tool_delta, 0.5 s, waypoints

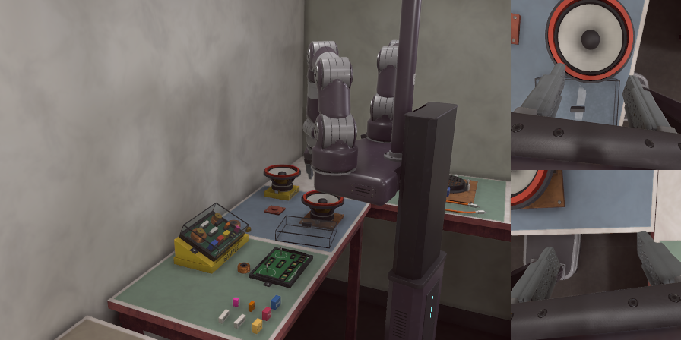R 451 662 1853, -34 93 12, 31 0 95, 94. L 235 617 1722, 17 92 35, 89 1 -45, 70. Base. Camera 828, -1 32 95, 100 2 0

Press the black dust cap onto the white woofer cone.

R500501500 L472508472503499494500 B500500500
